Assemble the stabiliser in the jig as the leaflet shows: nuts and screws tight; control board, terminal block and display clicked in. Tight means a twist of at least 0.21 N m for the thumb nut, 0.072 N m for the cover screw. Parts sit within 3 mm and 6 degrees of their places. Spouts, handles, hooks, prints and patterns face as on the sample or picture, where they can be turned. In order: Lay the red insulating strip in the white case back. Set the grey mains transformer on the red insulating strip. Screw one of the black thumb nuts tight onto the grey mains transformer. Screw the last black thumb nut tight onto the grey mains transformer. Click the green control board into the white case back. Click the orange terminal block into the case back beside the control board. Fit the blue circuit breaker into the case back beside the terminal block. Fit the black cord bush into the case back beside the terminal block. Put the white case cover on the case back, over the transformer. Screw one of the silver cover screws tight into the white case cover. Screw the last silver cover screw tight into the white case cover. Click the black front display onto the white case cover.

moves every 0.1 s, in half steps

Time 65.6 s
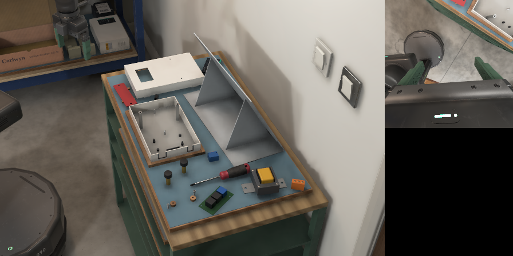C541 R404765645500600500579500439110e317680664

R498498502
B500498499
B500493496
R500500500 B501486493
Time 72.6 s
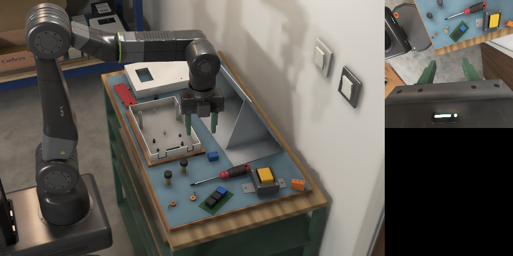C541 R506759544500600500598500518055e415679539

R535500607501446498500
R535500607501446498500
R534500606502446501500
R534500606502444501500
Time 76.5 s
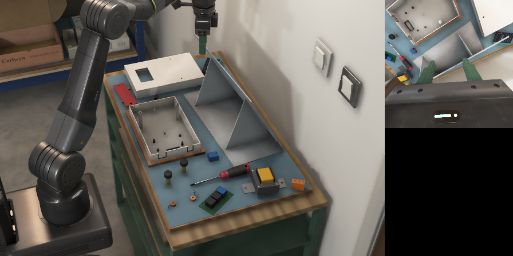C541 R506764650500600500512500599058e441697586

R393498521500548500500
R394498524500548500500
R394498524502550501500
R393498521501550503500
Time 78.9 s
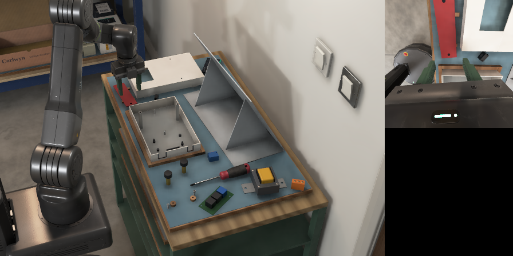C541 R444822665500600500590500544058e416701602

R499510497
R499504497
hold
hold
R498516499
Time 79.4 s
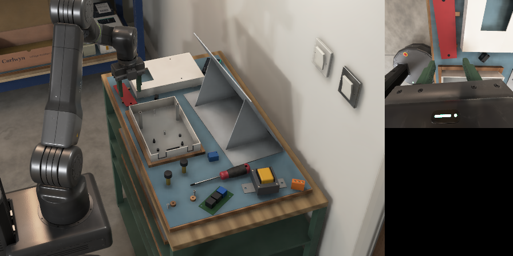C541 R444823665500600500590500544058e417701603

R497536501
R499546502
R499546502501500498500
R498534499
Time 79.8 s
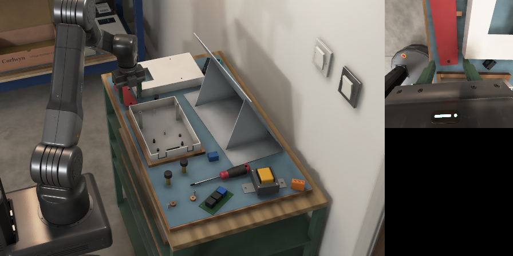C541 R444832666500600500590500544058e417706608

R499520497
hold
R499502497
R498498499500500500497
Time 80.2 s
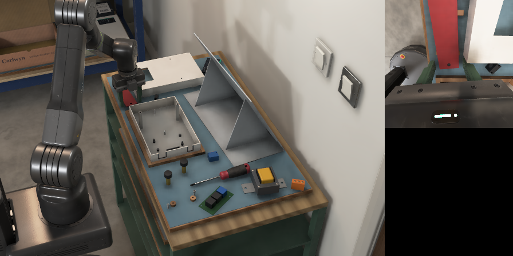C541 R444835666501600500590499544058e417707609

R498498499
hold
R499498497500500500497
hold
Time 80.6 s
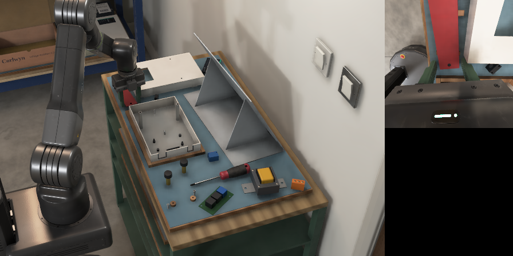C541 R444835666501600500590499544052e417707609

R501498498500500500497
hold
R499500497500500500497
hold
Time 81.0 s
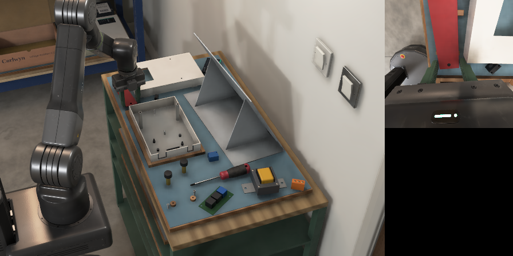C541 R444835666501600500590499544046e417707610

R498498499500500500497
R500498500
R501498498500500500497
hold
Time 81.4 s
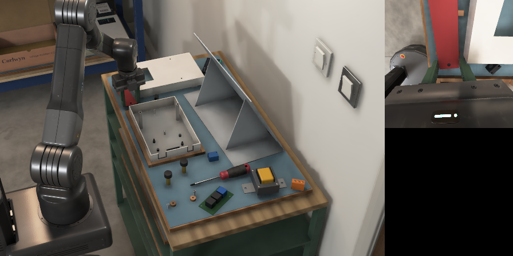C541 R444835666501600500590500544044e417707610

R499498497502500501497
hold
R498498499500500500497
hold
